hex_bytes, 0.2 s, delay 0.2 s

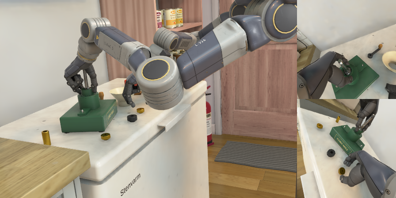R -57 317 1088, 1 100 0, -99 1 -17, 38, tips 15 20 125, 24 73 125, 6 73 125, -10 40 66, -22 39 59. L -223 239 1024, 13 95 30, 93 -1 -37, 33, tips 15 -22 124, 23 -70 125, 6 -72 125, -10 -43 56, -22 -42 51. Base. Camera 1208, -2 27 96, 100 8 0

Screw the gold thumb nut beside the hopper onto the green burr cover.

7FB8018458008008009AA800800800800800800800800800800800800800800800800800800800800800CD7800800800800800800800800800800800800800800800800800800
